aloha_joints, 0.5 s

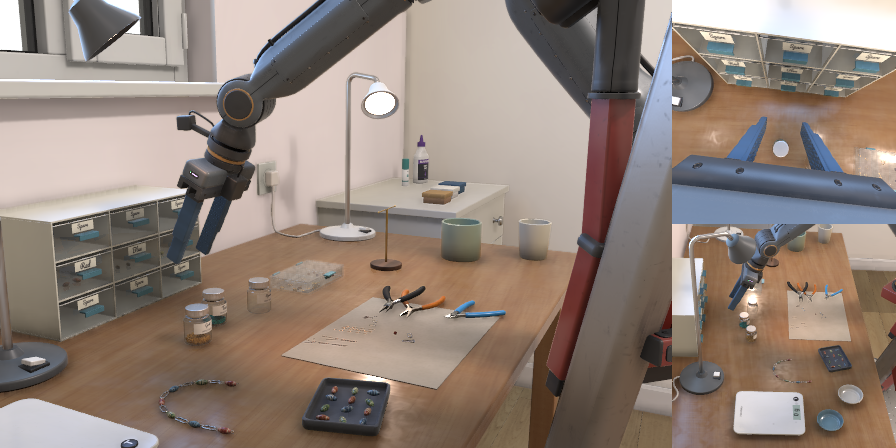R joints -56 28 98 -9 29 18, 495 584 123, 30 32 -90, 71 -71 -1, 63. Torso joints 501. Camera -619 681 385, 94 -30 -20, -30 -95 0
[-0.981, 0.491, 1.707, -0.159, 0.501, 0.318, 0.49, 0.501]

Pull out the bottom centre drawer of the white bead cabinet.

[-0.945, 0.652, 1.547, -0.120, 0.473, 0.224, 0.49, 0.501]
